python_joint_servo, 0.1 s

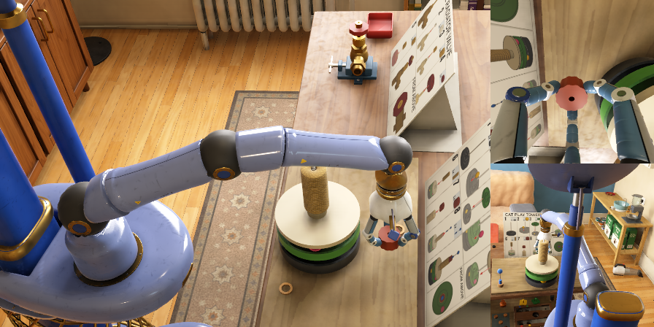R joints -16 62 10 46 -9 74 -142, 633 215 98, -1 0 -100, -97 26 1, 41, tips 0 -29 146, 24 14 146, -25 15 145. Torso joints 529. Base. Camera 796 -711 1311, -32 62 -71, 93 33 -13
arm.servo_j([-0.283, 1.080, 0.169, 0.801, -0.150, 1.294, -2.474])
arm.gripper.move(0.041)
arm.move_thumb(0.000, -0.029, 0.146)
arm.move_index(0.024, 0.014, 0.146)
arm.move_middle(-0.025, 0.015, 0.145)
torso.move(0.529)
base.move(0.000, 0.000, 0.000)

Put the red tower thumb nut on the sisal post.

arm.servo_j([-0.295, 0.986, 0.152, 0.839, -0.125, 1.356, -2.523])
arm.gripper.move(0.026)
arm.move_thumb(0.000, -0.015, 0.141)
arm.move_index(0.006, 0.004, 0.138)
arm.move_middle(-0.007, 0.004, 0.138)
